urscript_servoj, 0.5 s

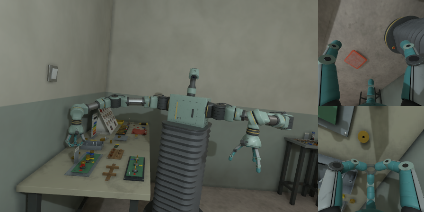R joints 87 59 -108 46 -102 88 -153, 509 -608 32, -1 0 -100, 40 -92 0, 21, tips 0 -19 131, 16 9 131, -16 9 132. L joints 74 90 -69 131 -125 114 -83, 302 421 151, 0 0 -100, 7 -100 0, 142, tips 0 82 147, 71 -41 147, -71 -41 147. Torso joints 341. Base. Camera 1314 357 488, -90 -43 -11, -44 89 11
servoj([1.5106, 1.0225, -1.8911, 0.8059, -1.7776, 1.5286, -2.6780]) # right
rq_move(217) # right
set_thumb([0.000, -0.019, 0.131]) # right
set_index([0.016, 0.009, 0.131]) # right
set_middle([-0.016, 0.009, 0.132]) # right
servoj([1.2974, 1.5744, -1.2094, 2.2904, -2.1737, 1.9978, -1.4408]) # left
rq_move(0) # left
set_thumb([0.000, 0.082, 0.147]) # left
set_index([0.071, -0.041, 0.147]) # left
set_middle([-0.071, -0.041, 0.147]) # left
set_torso([0.341])
set_base([0.000, 0.000, 0.0000])

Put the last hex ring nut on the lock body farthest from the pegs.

servoj([1.7163, 1.0794, -1.9652, 1.3032, -1.9082, 1.5925, -2.3861]) # right
rq_move(244) # right
set_thumb([0.000, -0.015, 0.130]) # right
set_index([0.011, 0.006, 0.128]) # right
set_middle([-0.010, 0.005, 0.129]) # right
servoj([1.2965, 1.5730, -1.2103, 2.2890, -2.1744, 1.9967, -1.4403]) # left
set_base([0.000, 0.000, -0.0003])
